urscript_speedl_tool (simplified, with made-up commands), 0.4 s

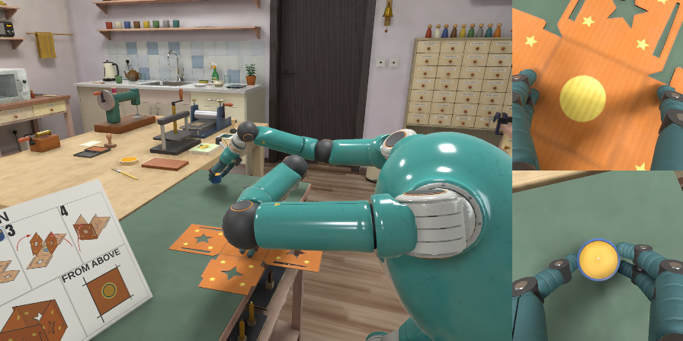R -153 466 1282, -52 79 32, 51 -1 86, 38, tips 0 -28 145, 12 28 147, -12 28 146. L -33 501 875, -57 82 -11, -13 4 99, 126, tips 0 77 145, 12 -74 147, -12 -75 146. Base. Camera 1319, 0 33 94, 100 0 0

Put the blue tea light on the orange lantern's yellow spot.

right: speedl(in_tool([0.000, 0.000, 0.000, 0.00, 0.00, 0.00]), a=5)
right: rq_move(207)
right: set_thumb([0.000, 0.000, 0.000])
right: set_index([0.000, 0.000, 0.000])
right: set_middle([0.000, 0.000, 0.000])
left: speedl(in_tool([-0.016, 0.015, -0.013, 0.16, 0.00, -0.23]), a=5)
left: rq_move(18)
left: set_thumb([0.000, -0.004, 0.001])
left: set_index([0.000, 0.000, 0.000])
left: set_middle([0.000, 0.003, 0.001])
set_base([0.000, 0.000, 0.000])
